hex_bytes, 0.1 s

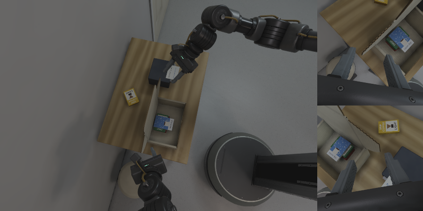R 31 757 361, -56 74 -37, -56 0 83, 52. L -71 752 30, -22 81 55, 93 0 37, 52. Base. Camera 953, -2 96 28, 100 2 0

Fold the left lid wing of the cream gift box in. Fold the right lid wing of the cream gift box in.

7F782F83B8468037C0864800800800800800800862800800800
